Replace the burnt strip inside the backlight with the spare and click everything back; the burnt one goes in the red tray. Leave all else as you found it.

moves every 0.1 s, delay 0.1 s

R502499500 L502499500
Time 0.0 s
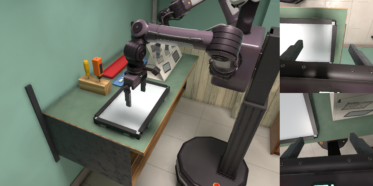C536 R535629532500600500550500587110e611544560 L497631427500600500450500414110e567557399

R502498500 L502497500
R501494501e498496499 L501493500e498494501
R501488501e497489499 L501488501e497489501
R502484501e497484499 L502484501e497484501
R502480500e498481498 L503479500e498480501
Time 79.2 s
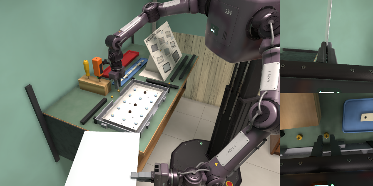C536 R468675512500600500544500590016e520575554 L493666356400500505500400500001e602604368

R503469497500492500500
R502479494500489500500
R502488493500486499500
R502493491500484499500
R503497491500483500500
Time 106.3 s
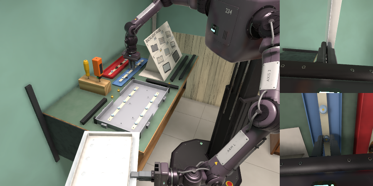C536 R488677573500600500412500547014e545562591 L493666357400500505500400500001e602604368

R497461496
R489465491
R483473485
R481478473501498500500
R484481462501495501500
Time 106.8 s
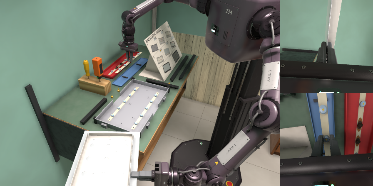C536 R483660569499600500412499547014e546557592 L493666357400500505500400500001e602604368

R489483455500493501500
R493485452500492500500e476493479
R495485451500491500500e476492477
R495485451500490501500e477493475
R496485452500490500500
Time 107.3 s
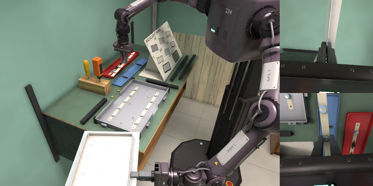C536 R476651545499600501406498535014e535554582 L493666357400500505500400499001e602604368

R496485452500491500500
R498489453500492500500
R501492454500494500500
R505498457
R510504460e486497472
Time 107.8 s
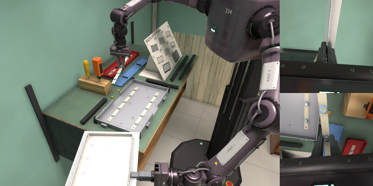C536 R474645518498600501402498519014e524552568 L493666357400500505500400499001e602604368

R515510462499504500500e488495473
R519513463499507500500e489502473
R523518463499508500500
R524522463499509500500
R524524463499510499500
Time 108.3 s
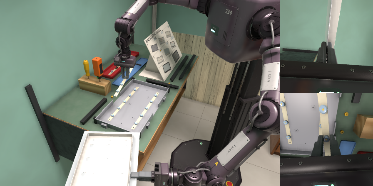C536 R482651496499600501404498528014e518553555 L493666357400500505500400499001e602604368

R524525464499510499500
R521526470500508500500
R516526476500506500500
R510528487499504500500
R505529496
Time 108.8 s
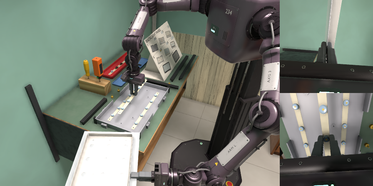C536 R493664478500600501409499542014e515564540 L493666357400500505500400499001e602604368

R502525500
R501519501
R501510502
hold
hold
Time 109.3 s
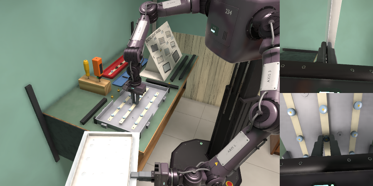C536 R495678476500600500410500544014e516571537 L493666357400500505500400499001e602604368

hold
hold
hold
R500500502
hold
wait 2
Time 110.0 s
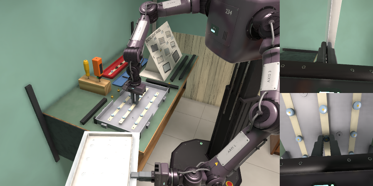C536 R494678476500600500410500544014e516571537 L493666357400500505500400499001e602604368

R502503502
R502508502
R501509501
R501508501500500500500
hold
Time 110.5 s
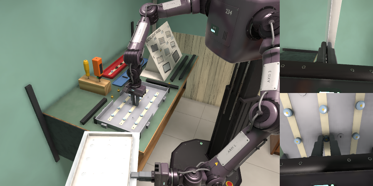C536 R495681476500600500410500544014e516573536 L493666357400500505500400499001e602604368

R501504502
hold
hold
R501501502
R501499502
hold
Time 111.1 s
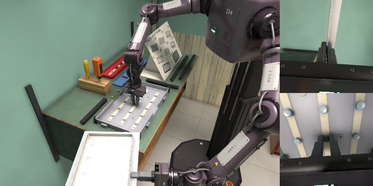C536 R495681476500600500410500544014e516573536 L493666357400500505500400499001e602604368

hold
hold
hold
R501500502500500500514
R501500502500500500510
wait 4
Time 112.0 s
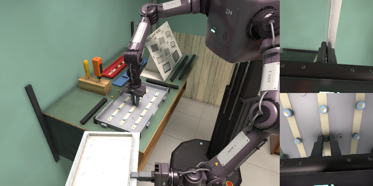C536 R495681476500600500410500544023e516573536 L493666357400500505500400499001e602604368

hold
hold
hold
R501488501500500500491
R501475501
R501462501
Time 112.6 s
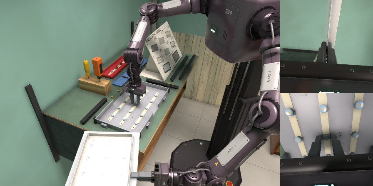C536 R495678476500600500410500544024e516572537 L493666357400500505500400499001e602604368

R501456501e497476506
R501462502
R501472502 L501497503499501501500
R497484502 L501497511499502501500
R493493502 L502497522500503502500
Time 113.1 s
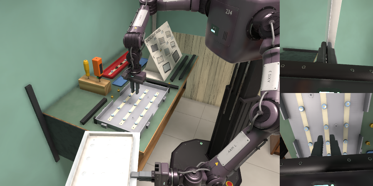C536 R494659476500600500410500544015e515562541 L493666358400501506500400500001e602604367

R488494502 L504497535500505502500
R484492503 L506497544500507501500e496495499
R481491503 L506497547500508501500
R478490504 L505497547500508502500
R476489504e498493489 L506498549500507502500
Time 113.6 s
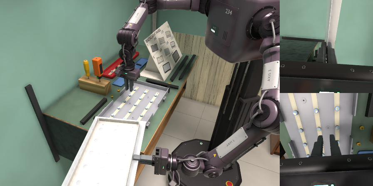C536 R486655477500600500410500544015e515559540 L495666378402500517500400500001e602602366

R475489503e498486485 L506498548500507502500
R476489503e499488484 L506498548500508501500
R478490503 L506498548500508501500
R482494503 L506497547501507502500
R486497503 L507498548501507501500
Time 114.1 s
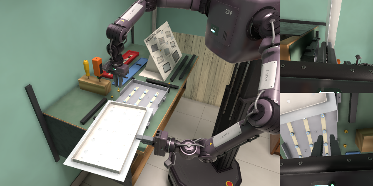C536 R472650478500600500410500544015e514554534 L498666405405500531500400501001e600602367

R492500503 L508498547500507501500
R497502502 L509497547500506502500e490504509
R500502501 L512498546501505501500e490505510
L513498545501504501500
L516499543501503502500
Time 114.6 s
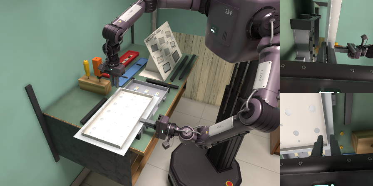C536 R468651478500600500410500544015e514555531 L502666430409500541500400501001e596605370

L518498543
R501499501 L519498541501501501500
L519498538
L516498530
L511498521
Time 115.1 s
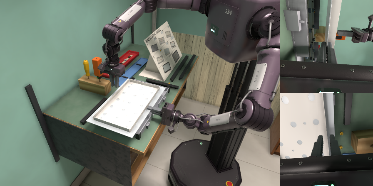C536 R468651479500600500410500544015e514555531 L512666452410500543500400500001e596611377

L506498511
hold
hold
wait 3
R502499500 L501499499
hold
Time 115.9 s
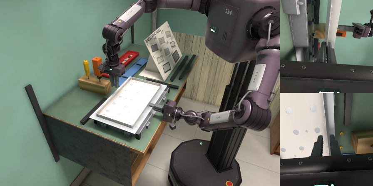C536 R468651479500600500410500544015e514555531 L514666456410500544500400500001e596613379

L502499499
R502499501
hold
R502500501
R501509500500499500500
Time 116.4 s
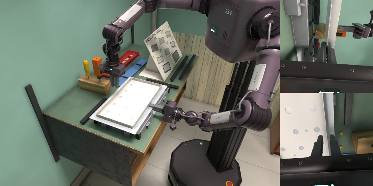C536 R468651478500600500410500544015e514555531 L514666456410500544500400500001e596613379

R501519500
R501525500
R501525500
R502521500
R502515501
